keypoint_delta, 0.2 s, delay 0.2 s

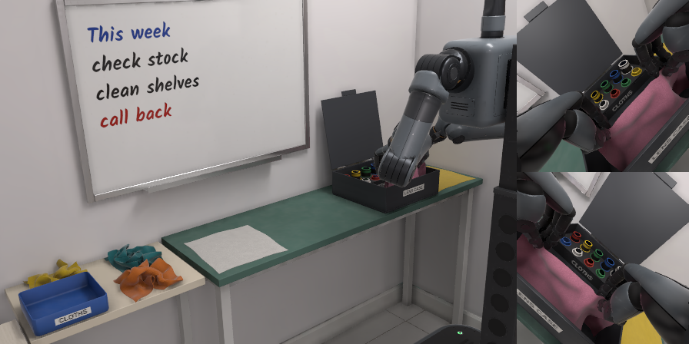R 592 616 1919, -3 100 3, -67 -4 74, 0, tips 17 47 119, 25 59 125, 6 58 125, -13 51 120. L 452 614 1830, -2 100 4, 41 5 -91, 0, tips 19 -42 122, 24 -56 126, 6 -49 125, -13 -48 121. Base. Camera 740, -1 30 95, 100 5 0

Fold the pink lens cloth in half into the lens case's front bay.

R516471487504500494503502493t504523488i498477490m500487494r500501500 L519471484504500493502502493t503469483i498525488m500512493r500500500 B500500500
